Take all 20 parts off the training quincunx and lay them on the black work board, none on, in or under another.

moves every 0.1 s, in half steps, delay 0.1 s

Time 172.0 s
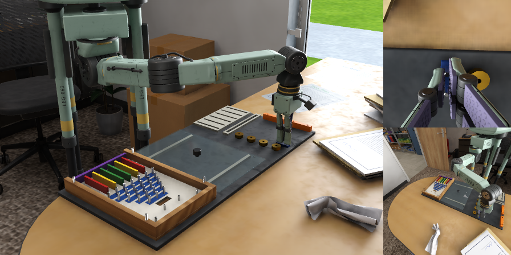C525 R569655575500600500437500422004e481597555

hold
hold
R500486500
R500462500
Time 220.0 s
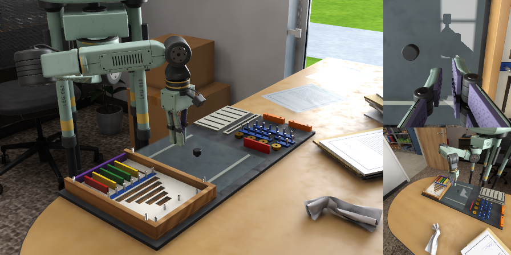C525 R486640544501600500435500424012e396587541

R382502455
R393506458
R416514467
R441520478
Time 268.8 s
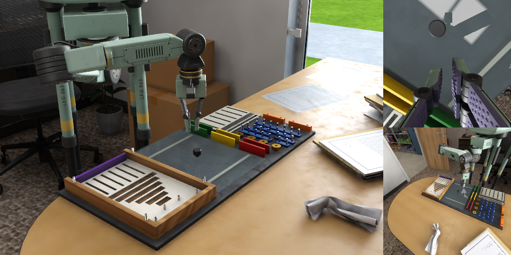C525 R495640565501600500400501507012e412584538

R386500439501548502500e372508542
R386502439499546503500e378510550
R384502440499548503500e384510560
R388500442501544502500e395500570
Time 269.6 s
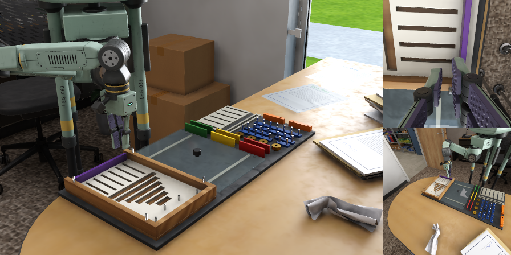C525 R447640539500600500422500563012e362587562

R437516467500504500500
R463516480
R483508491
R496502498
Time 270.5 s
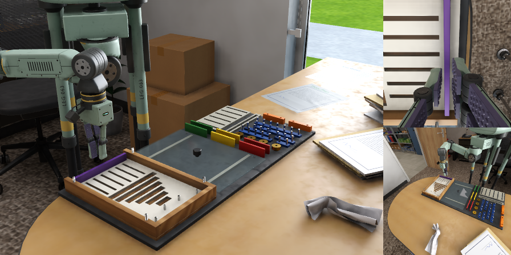C525 R435644533500600500424500565014e353592570

R500536500
R500528500
R500520500
R500510500
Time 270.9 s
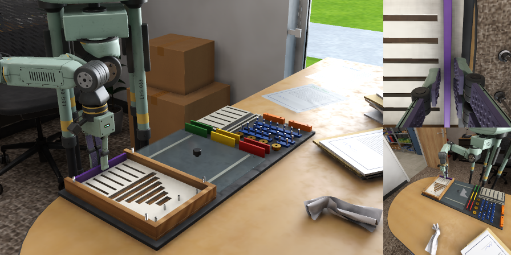C525 R436652533500600500424500565016e353595569

R500504500
hold
hold
R500498500500500500484
hold
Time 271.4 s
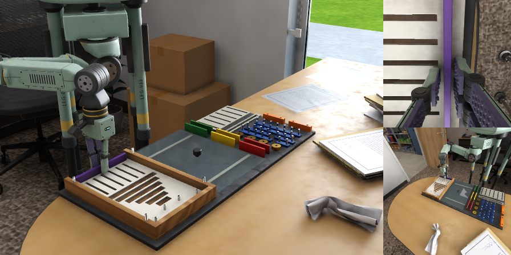C525 R436653533500600500424500565016e353596569

R500500500
hold
hold
hold
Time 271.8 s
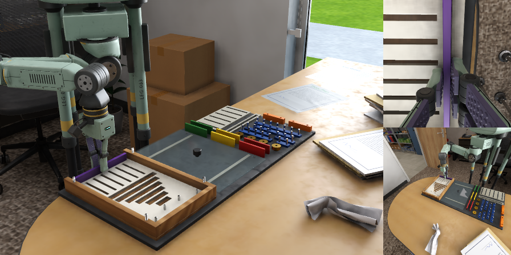C525 R436653533500600500424500565008e353596569

hold
hold
R500500500
R500492500
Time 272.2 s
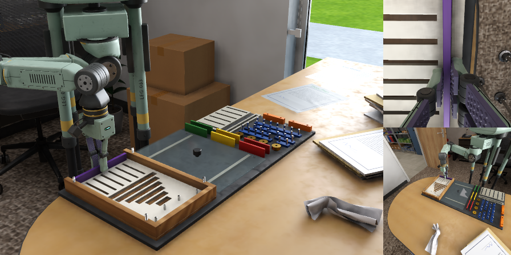C525 R436653533500600500424500565007e353596569

R500482500
R500470500
R500458500e501486502
R500450500e504484500
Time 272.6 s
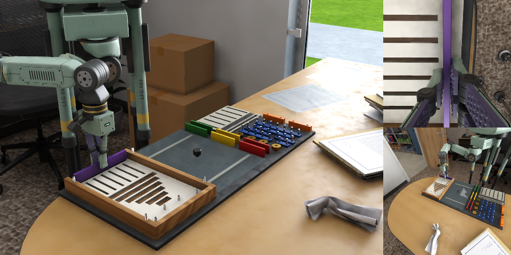C525 R436649533500600500424500565007e353594569

R500448500
R500466500
hold
hold
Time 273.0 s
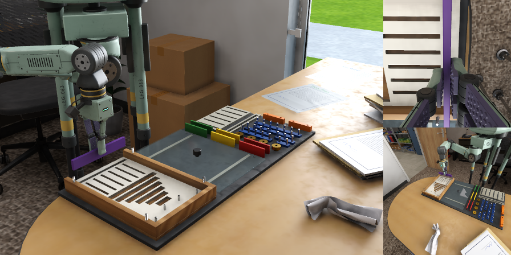C525 R435639533500600500424500565007e354590570

hold
R523494512500496500500
R550488527500492500500
R576490539500482500500
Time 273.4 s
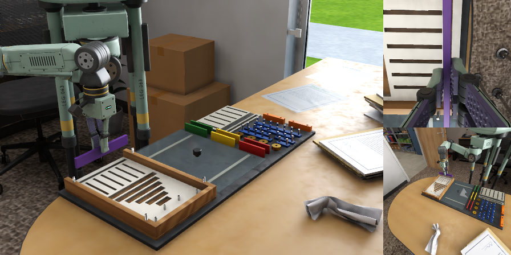C525 R439639535500600500422500563007e355590569

R596496551500472500500
R607498558500462500500e577488430
R613500559502458499500
R613500559502456499500
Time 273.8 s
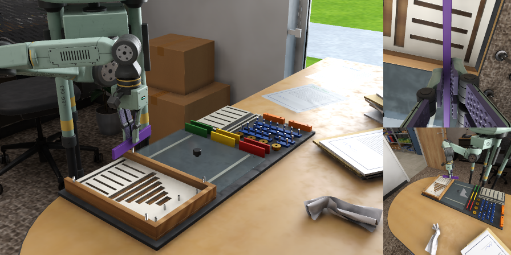C525 R460638546499600499410500544007e368585557

R611500560502456499500
R612500562501456497500
R613500559501456497500e624496454
R613500559499456498500e629498463
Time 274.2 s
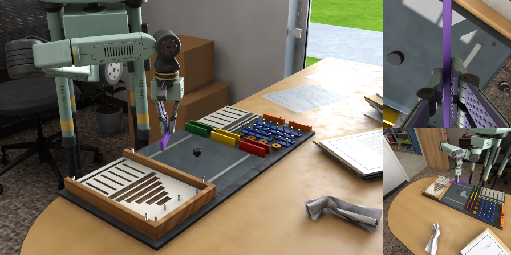C525 R484638560499600500401499512007e392582544

R616500560499456498500e637498474
R613498559499456498500
R613498559502456499500
R616500560502456499500
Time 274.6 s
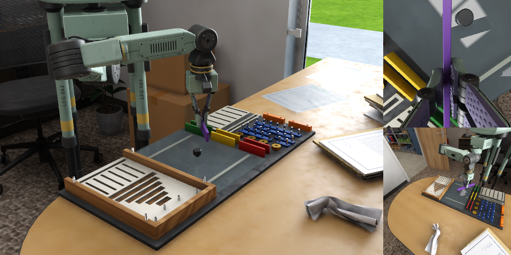C525 R508638573499600500402499479007e422581538

R613502559501456497500
R616500560500456496500
R613500559499456498500e621516534
R612500558499458498500e617520543
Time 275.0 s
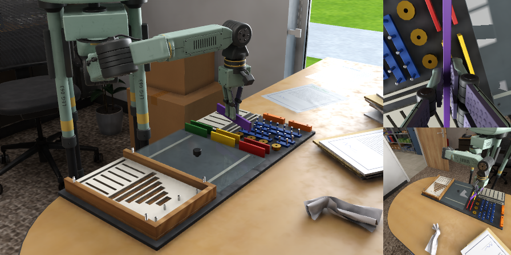C525 R533638587499600500414499448007e451582543

R615500558501460497500
R615502558501466497500
R612506558499474498500
R604522553499486498500
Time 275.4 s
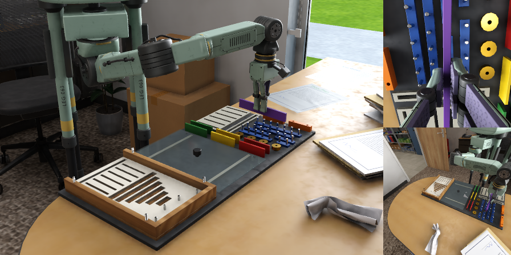C525 R557638600499600500432499427007e476585555

R594542547
R557562527500500496500
R524572509
R505558497
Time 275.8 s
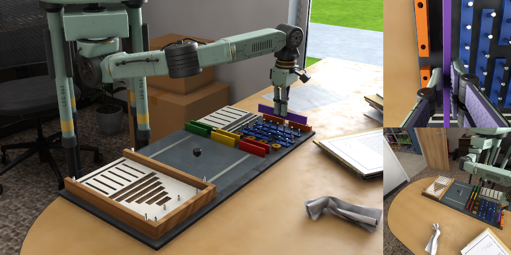C525 R573648609499600500435499424007e492591569

R501538495
R501520497500500500500
R499506498
hold
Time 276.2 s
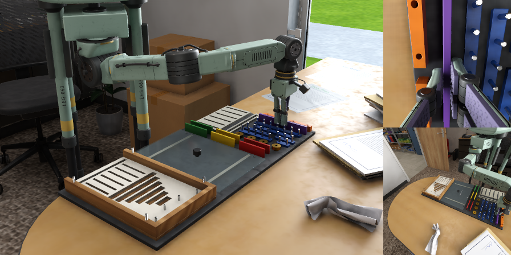C525 R573655609500600500435500424007e493595568

hold
R499502498500500500515
R499502498500500500507
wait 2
R500494500
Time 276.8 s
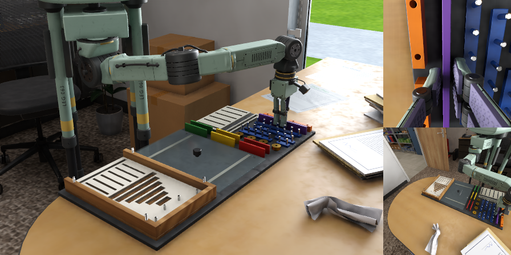C525 R573655609500600500435500424014e493595567

R500480500
R500460500
R500442500
R501448502
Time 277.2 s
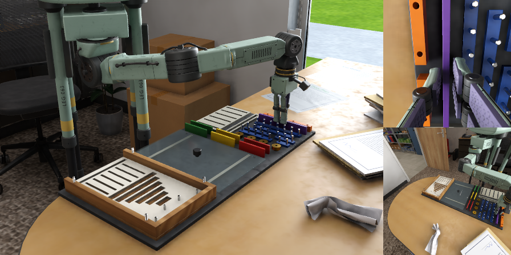C525 R573651609500600500435500424014e492593568

R500474500
hold
hold
hold
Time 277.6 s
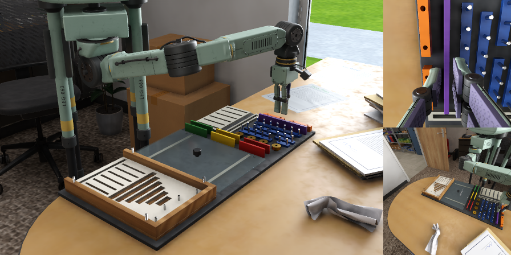C525 R573644609500600500435500424014e492590569

R500470500500500500540
R500438496500500500540
R498408489500500500540
R497400479500500500540
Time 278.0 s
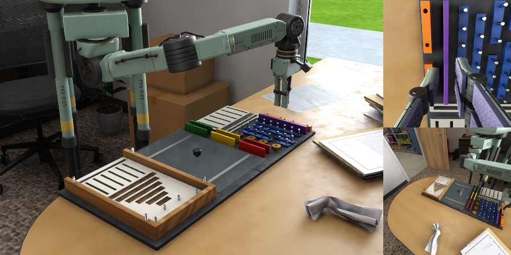C525 R573635608500600500435500424023e492587570

R495404455500500500540
R491420433498500501540
R491450420498500501540
R490478418500500500540
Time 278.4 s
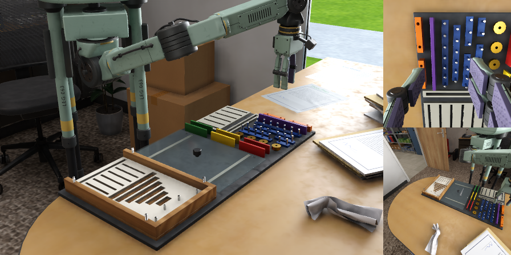C525 R572616597500600500435500424058e489578571

R490492427500500500540
R492496442500500500538
R496498470
hold
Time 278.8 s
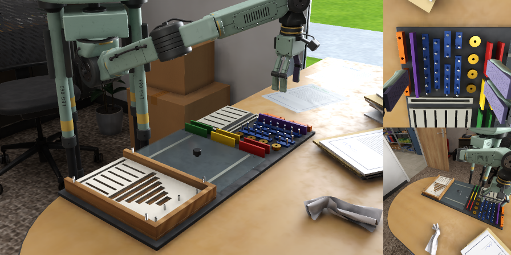C525 R570614583500600500435501424094e485577567

hold
hold
hold
hold
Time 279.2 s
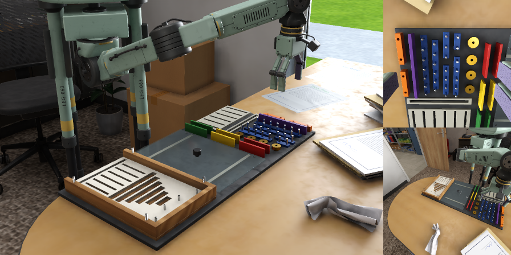C525 R570614583500600500435500424110e485577566

hold
hold
hold
hold
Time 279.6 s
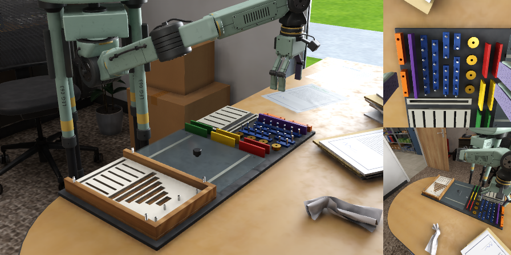C525 R570614583500600500435500424110e485577566

hold
hold
hold
hold
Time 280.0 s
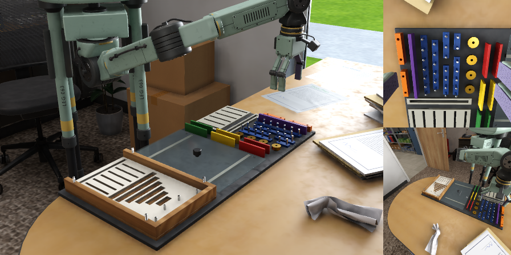C525 R570614583500600500435500424110e485577566

done
